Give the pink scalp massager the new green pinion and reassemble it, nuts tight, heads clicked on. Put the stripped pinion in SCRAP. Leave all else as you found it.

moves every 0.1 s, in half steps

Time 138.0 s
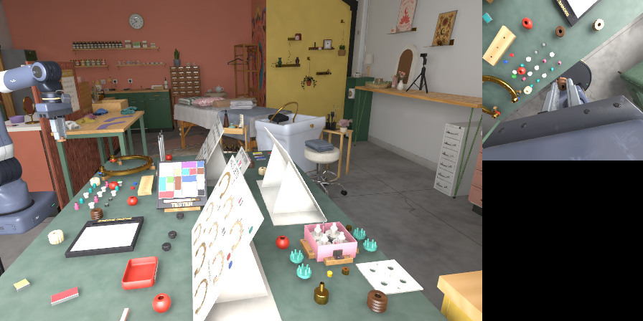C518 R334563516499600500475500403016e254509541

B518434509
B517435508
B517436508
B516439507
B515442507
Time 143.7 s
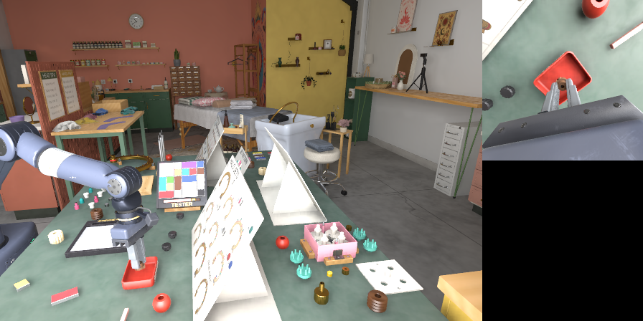C518 R428631418505600492474494404016e346547446

R500530498
R500514498
R498506500
hold
hold
R498506500500500500510
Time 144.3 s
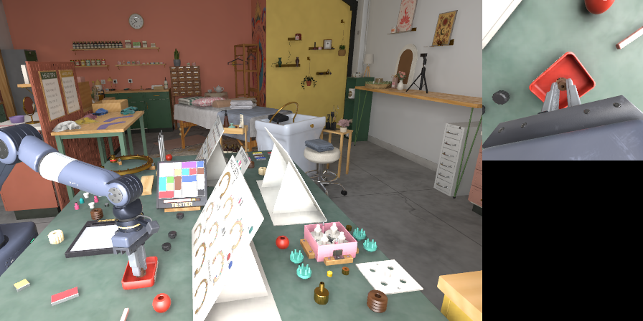C518 R428634418506600492474494404016e347548446

R498506500500500500509
hold
hold
R498486502
R495456503
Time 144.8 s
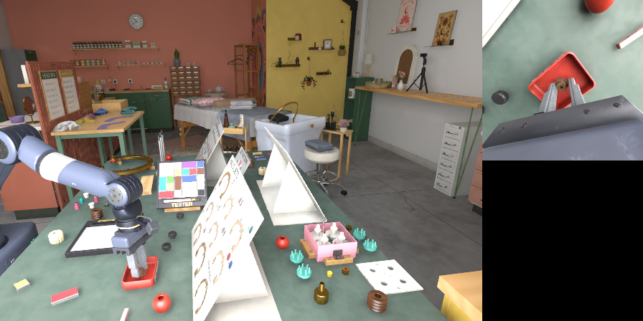C518 R428634418506600493474494404025e347548446

R489428516500496500500
R480418535500488500500
R472428558500478502500
R465448577500470502500
R459466589500468502500
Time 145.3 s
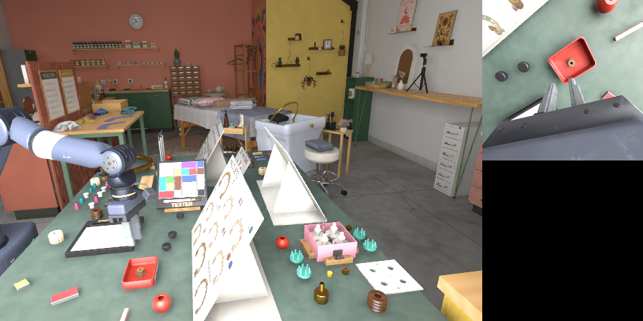C518 R422616430506600493489494401025e338536453

R456476596500466502500
R454486596500464502500
R454494596500466502500
R456496596502466502500
R456498596502466502500
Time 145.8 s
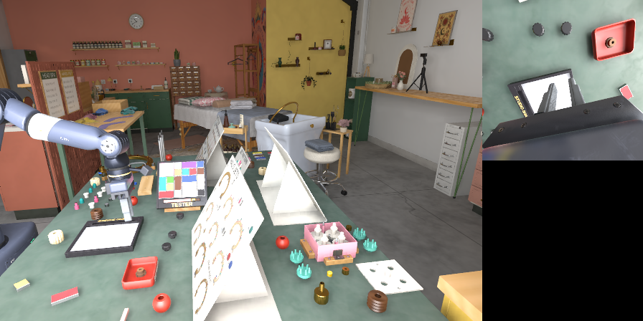C518 R410613457507600495522494403025e326525464

R456500594500468502500
R456500596500468502500
R456500594502468502500
R457500592502466502500
R455498592500466502500
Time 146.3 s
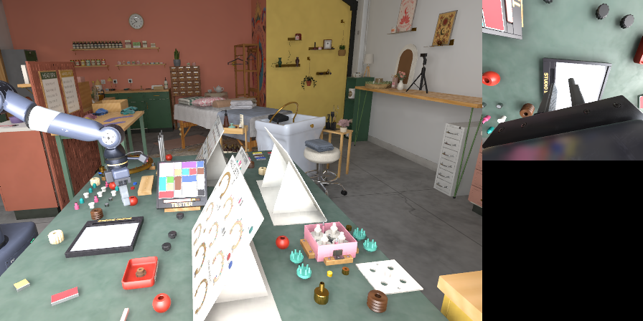C518 R398613483506600497551494414025e317520474

R454496596500466502500
R456494594502468502500
R456494594501468504500
R454494594500466502500
R455492592500466502500
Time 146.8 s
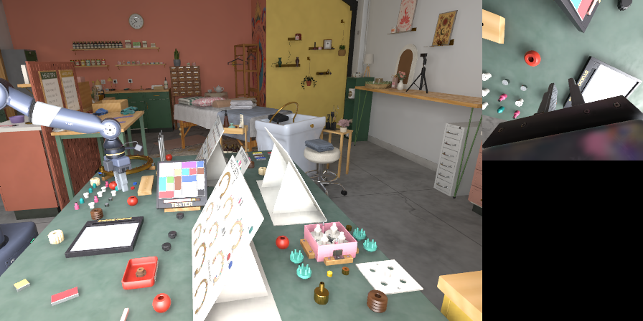C518 R387612507505600498574495433025e311518482

R454492594502466502500
R456494594502466502500
R454494596502464502500
R454494596502464502500
R455496592500466502500
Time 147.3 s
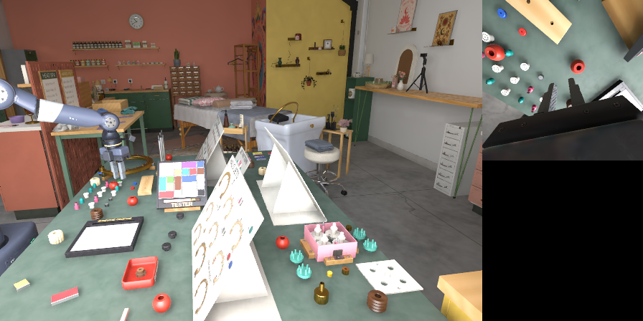C518 R374610534504600499592496461025e307518491

R455498592500464502500
R455504592502464502500
R453508592502464502500
R453512592502464502500
R455518590502466502500
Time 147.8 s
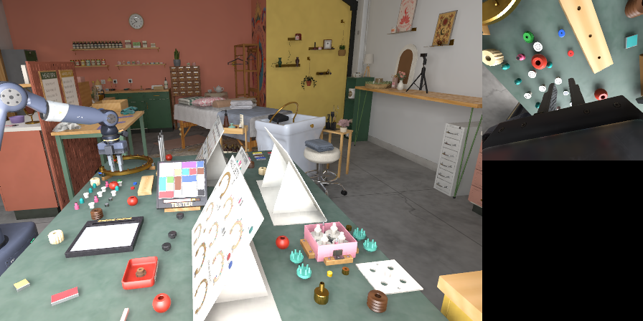C518 R362611560502600500600498495025e306522503

R455526588500466502500
R456532586500466502500
R461530577502468502500
R467526564502474502500
R477518543502484502500
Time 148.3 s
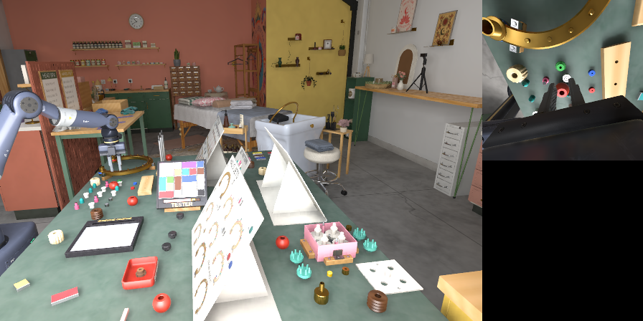C518 R349620585500600500596500528025e306531518

R489508518502492500500
hold
hold
hold
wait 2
R501498496
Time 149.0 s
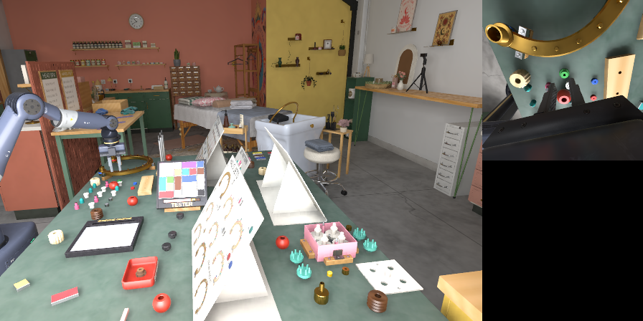C518 R348621588500600501595500531025e306532519

hold
R501498496
hold
hold
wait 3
R500516500500500500504
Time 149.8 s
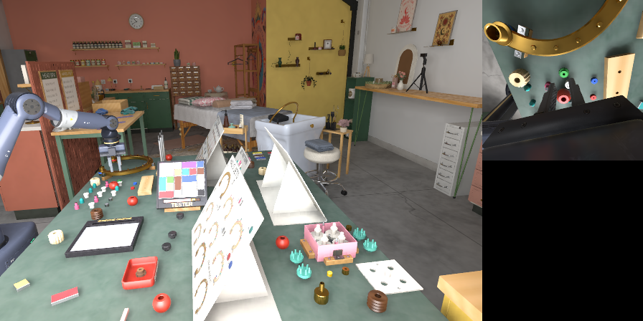C518 R348622587500600501595500531027e306532519

R502536502
R502548502
R502548502
R502542500
R500532498
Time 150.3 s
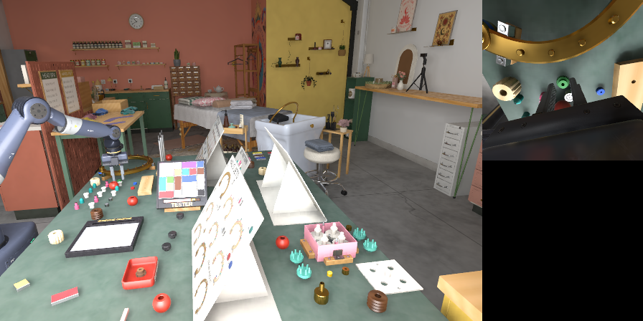C518 R349634588500600500595500531029e309536523

R500516498
hold
hold
R498498498500500500470
hold
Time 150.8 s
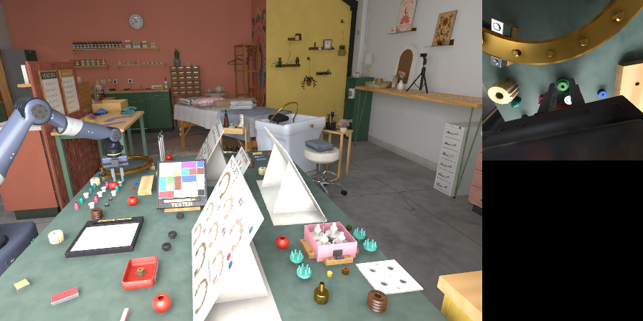C518 R349635588500600501595500531021e309537523

hold
hold
R498494498
R498474498
R498448498500502500500
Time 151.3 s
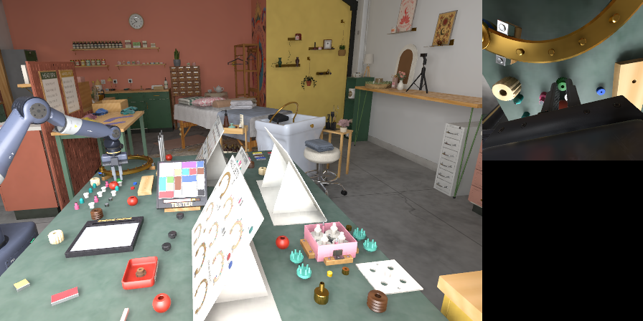C518 R349632588500600500595500531016e309536523

R497422495500506500500
R492408489498510500500
R485402477500520500500
R479404466500532500500
R474410461500536500500
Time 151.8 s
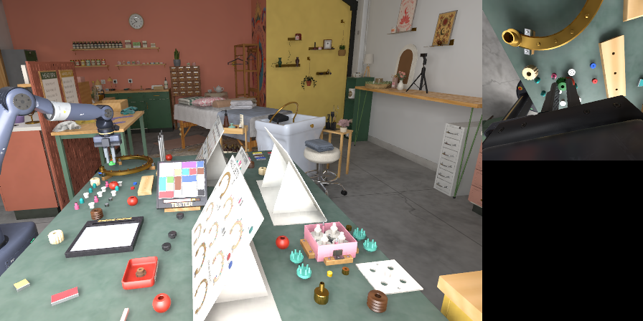C518 R345607583500600500599500512016e303527513

R470410461500536500500
R469412456500534500500
R467414454500534500500
R465418454500534502500
R463418451498536502500
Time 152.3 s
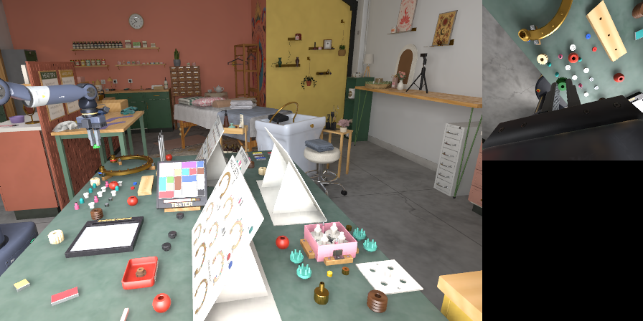C518 R336583571500600501598500479016e294517499

R462420447498536500500
R460422445500534500500
R459432441500534500500
R457444438500534502500
R461460441500528502500
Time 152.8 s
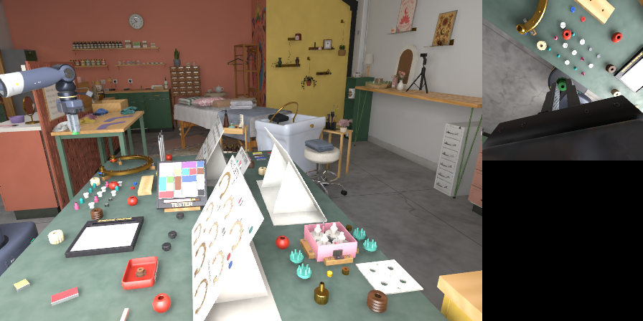C518 R326565557500600500587500450016e284511483

R467478452500522500500
R481490470500512500500
hold
hold
hold
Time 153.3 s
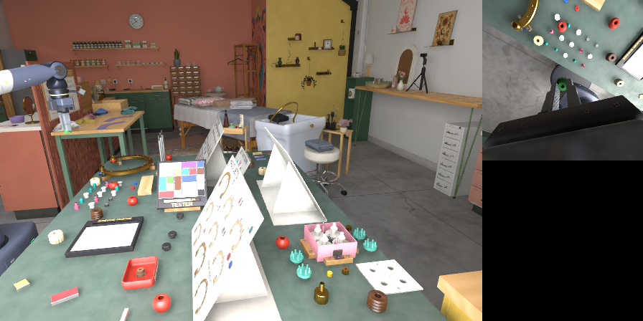C518 R322562551500600500581500442016e280510476

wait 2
B500501500
B499505499
B497511499
B495517498
B494522497
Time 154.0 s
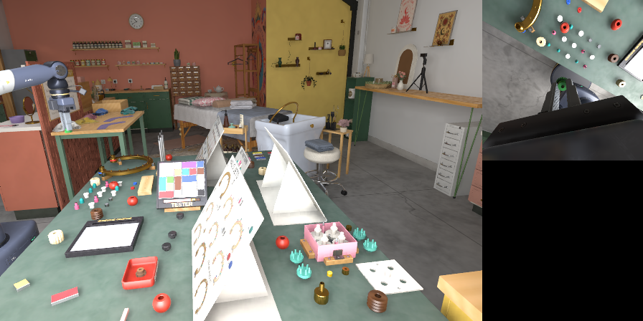C518 R320562554500600500581500441016e279510480

B493527497
B492532496
B491537495
B490542495
B488546495
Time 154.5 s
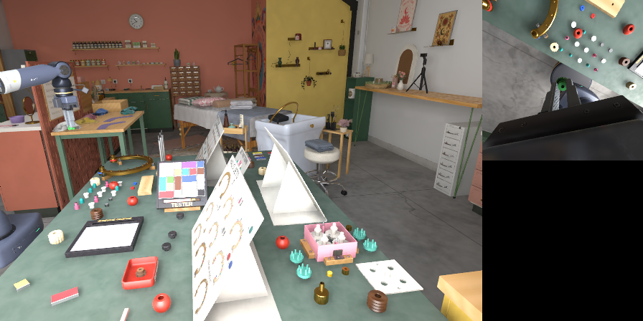C518 R315562571500600500580500440016e272510498

B487550494
R498498498 B486554493
B486557493
B485561493
B484563492
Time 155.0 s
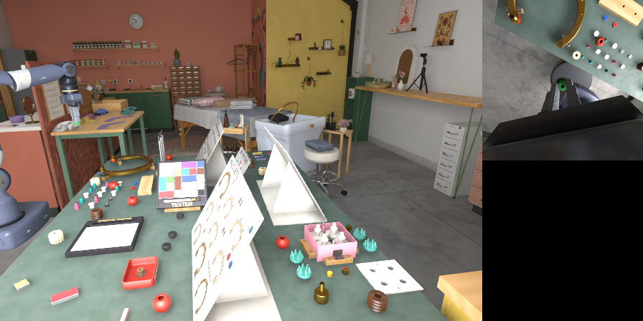C518 R306562600500600500578500438016e262510527

B483566492
B483567492
B483569492
B482571491
B482571491
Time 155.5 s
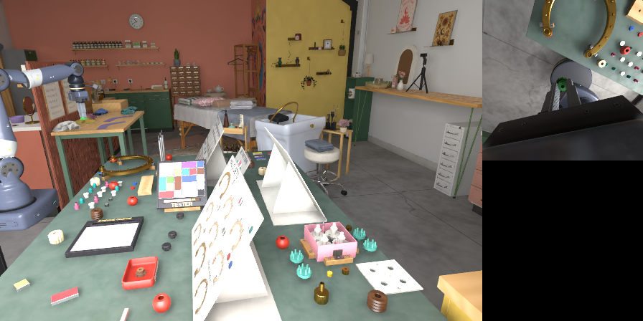C518 R297562634500600500576500435016e250509564

B483570491
B483569492
B483568492
B483568492
B483566492
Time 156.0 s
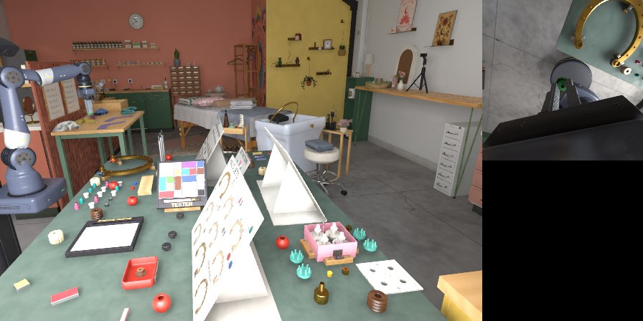C518 R289562667500600500574500433016e239510601

B484563492
B485561492
B485559493
B486554494
B487551494
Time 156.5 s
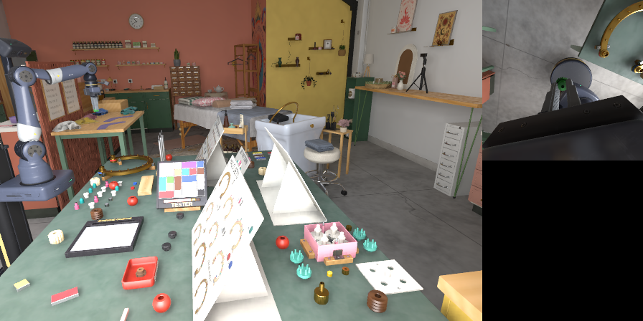C518 R282562702500600500572500431016e231509634

B488547494
B489543494
B490539495
B492534496
B493528497
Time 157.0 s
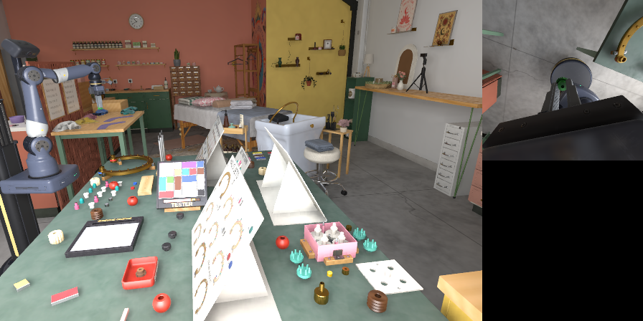C518 R278562723500600500571500430016e226509656

B494523497
B495517498
B497512498
B499506499
B500503499
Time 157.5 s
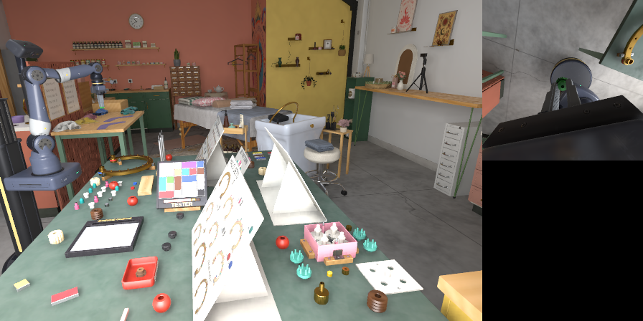C518 R277562731500600500570500429016e224509665

B499505494
B499511487
B499518479
B499524472
B498529465
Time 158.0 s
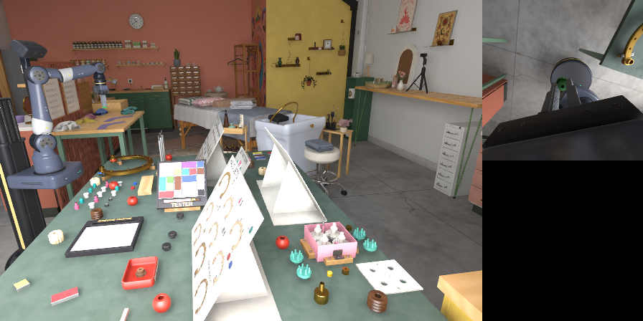C518 R281562733500600500567500426016e224510671

B498534458
B498540451
B498544447
B498548441
B499552436
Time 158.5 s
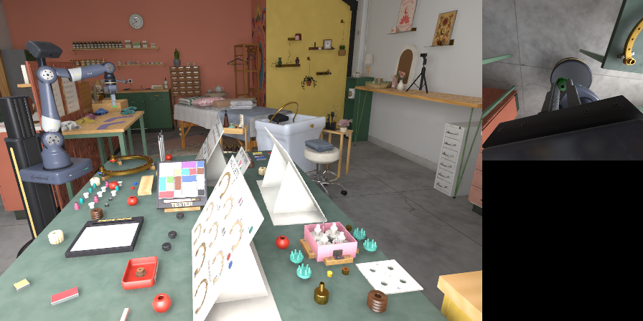C518 R295562740500600500550500414016e227510689

B499557430
B499559429
B499563424
B499564422
B499566419
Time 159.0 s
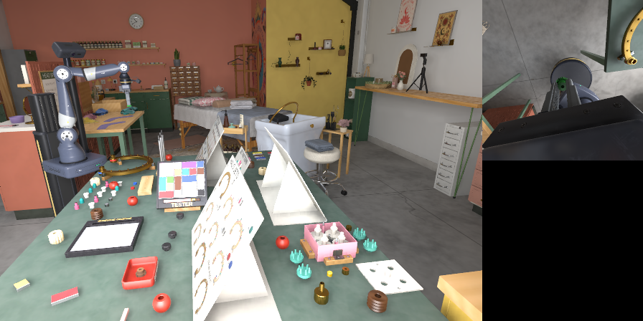C518 R319562744500600500524500403016e239510714

B499566420
B499567419
B499567419
B499566419
B499565421
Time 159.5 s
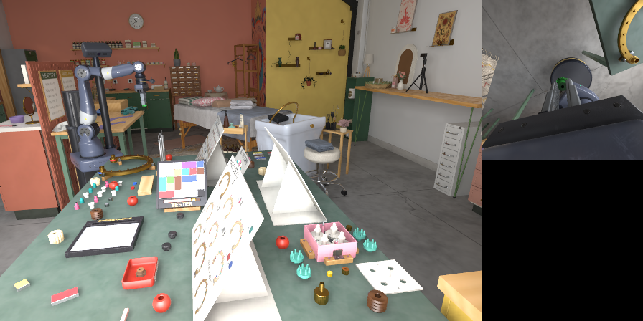C518 R344562740500600500493500400016e259510737

B499563423
B499561426
B499559429
B499556432
B499551437
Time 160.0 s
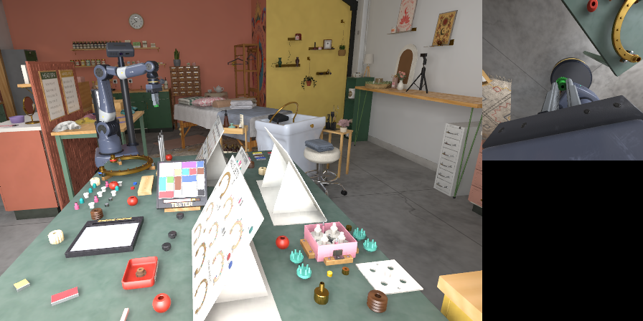C518 R363562731500600500467500406016e282510751

B498547443
B498542449
B498537454
B499533460
B499527468
